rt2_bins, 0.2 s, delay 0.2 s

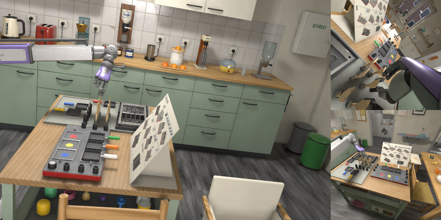R 747 -228 1033, -20 5 -98, -25 -97 0, 29, tips 15 26 122, 24 69 122, 7 69 122, -9 32 78, -18 32 70. Base. Camera 459 -1836 1580, 36 87 -34, 93 -32 17

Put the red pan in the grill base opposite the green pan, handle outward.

0 124 162 114 126 121 128 176 128 128 128 128 128 128 128 128 128 128 128 128 128 128 128 128 128 128
